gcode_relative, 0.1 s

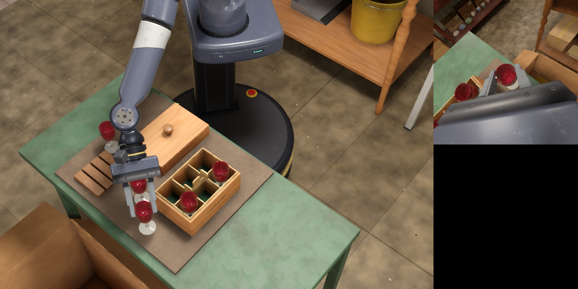R 703 -315 122, 77 3 -64, 4 -100 0, 41. Base. Camera 1408 -242 1260, -60 9 -79, 18 98 -2

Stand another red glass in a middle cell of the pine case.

G91 G1 X-2.7 Y7.0 Z18.8 A0.2 B0.0 C3.5 S30.9
